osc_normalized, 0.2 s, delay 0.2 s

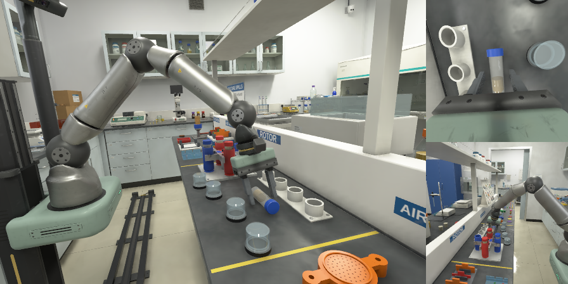R 578 -254 22, 16 -21 -97, -99 -1 -16, 54. Camera 342 -735 283, 22 96 -20, 97 -23 -5

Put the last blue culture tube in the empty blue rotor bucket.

[0.003, -0.054, 0.006, 0.219, 0.041, 0.011, 0.01]
